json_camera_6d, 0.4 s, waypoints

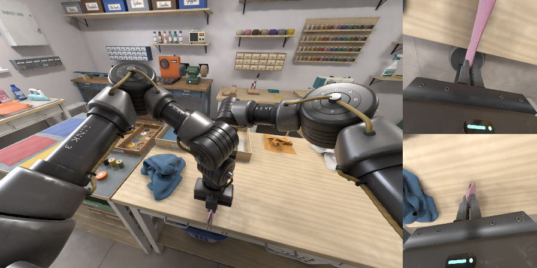R 83 142 615, -7 81 58, 97 19 -15, 5. L 36 252 456, -1 82 57, 97 13 -19, 5. Base. Camera 1451, 0 -82 -57
{"right": {"position": [0.083, 0.142, 0.615], "rotation": [0.230, -0.556, 0.799, 0.971, 0.189, -0.147], "gripper": 0.005}, "left": {"position": [0.036, 0.252, 0.456], "rotation": [0.229, -0.551, 0.803, 0.974, 0.134, -0.185], "gripper": 0.005}, "base": [0.000, 0.000, 0.000]}

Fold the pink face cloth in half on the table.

{"right": {"position": [0.103, 0.160, 0.621], "rotation": [0.229, -0.558, 0.798, 0.961, 0.262, -0.092], "gripper": 0.004}, "left": {"position": [0.057, 0.270, 0.461], "rotation": [0.235, -0.554, 0.799, 0.970, 0.184, -0.158], "gripper": 0.004}, "base": [0.000, 0.000, 0.000]}
